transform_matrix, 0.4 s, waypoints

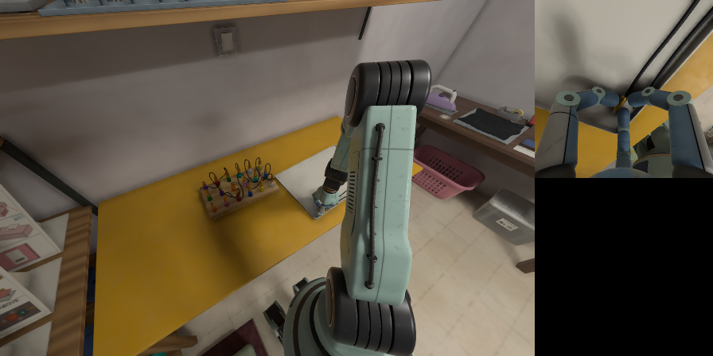R 258 -281 7, 0 0 -100, -100 -1 0, 16, tips 0 -16 132, 14 7 131, -14 8 133. Base. Head -34 49. Camera 38 166 713, 55 -37 -75, -56 -83 0
matrix: 0.006 -1.000 -0.004 0.258 -1.000 -0.006 0.004 -0.281 -0.004 0.004 -1.000 0.007; gripper: 0.016; thumb: 0.000 -0.016 0.132; index: 0.014 0.007 0.131; middle: -0.014 0.008 0.133
base: 0.000 0.000 0.000
head: -0.594 0.852

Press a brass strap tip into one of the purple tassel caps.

matrix: 0.006 -1.000 -0.003 0.257 -1.000 -0.006 0.007 -0.281 -0.007 0.003 -1.000 0.008; gripper: 0.017; index: 0.014 0.008 0.133
head: -0.593 0.851
